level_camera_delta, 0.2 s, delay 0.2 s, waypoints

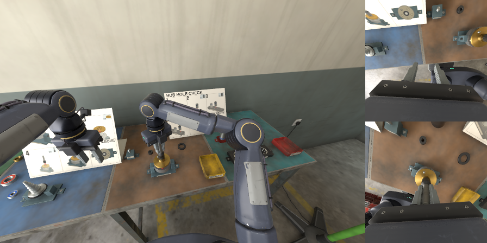R -100 426 363, 0 100 1, 76 -1 65, 16. L -321 369 268, 1 100 0, 100 0 3, 44. Base. Camera 584, 0 60 80, 100 0 0

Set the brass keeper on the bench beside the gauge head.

R500489500500500500484 L501500501500499500500 B501500500
